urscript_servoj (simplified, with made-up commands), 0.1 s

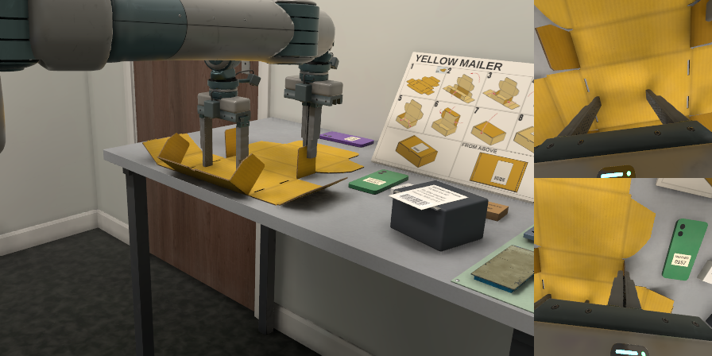R joints 87 11 -93 48 -89 85 -145, 786 -110 58, 0 1 -100, 4 -100 -1, 2. L joints 93 14 -111 82 -85 71 -113, 656 38 15, 1 0 -100, 1 -100 0, 105. Torso joints 656. Base. Camera -175 -915 403, 68 66 -31, 70 -71 2
right: servoj([1.5183, 0.1945, -1.6293, 0.8429, -1.5543, 1.4765, -2.5367])
right: rq_move(251)
left: servoj([1.6244, 0.2521, -1.9297, 1.4351, -1.4782, 1.2320, -1.9678])
left: rq_move(45)
set_torso([0.656])
set_base([0.000, 0.000, 0.0000])

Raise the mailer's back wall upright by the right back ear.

right: servoj([1.5287, 0.2283, -1.6379, 0.9357, -1.5797, 1.4579, -2.4753])
right: rq_move(255)
left: servoj([1.6081, 0.2513, -1.9377, 1.4314, -1.4830, 1.2254, -1.9875])
left: rq_move(44)
set_base([0.000, 0.000, -0.0002])
